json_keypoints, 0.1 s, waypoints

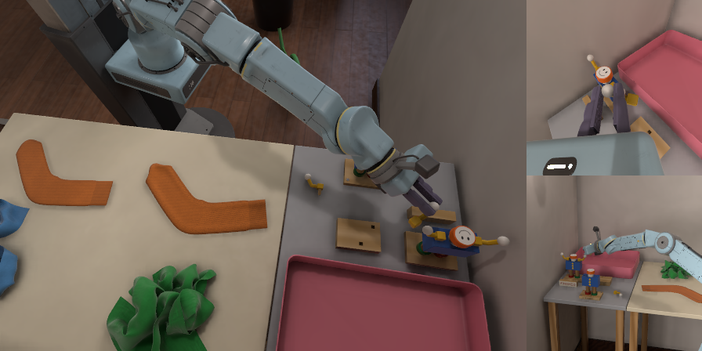R 889 -299 206, 89 -31 -33, -31 -95 6, 16. Camera 713 -565 701, -22 38 -90, 91 40 -5
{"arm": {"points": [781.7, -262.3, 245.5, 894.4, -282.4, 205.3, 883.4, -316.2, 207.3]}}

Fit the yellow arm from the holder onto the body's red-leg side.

{"arm": {"points": [802.6, -141.4, 255.6, 890.9, -206.7, 206.3, 877.6, -221.6, 206.3]}}
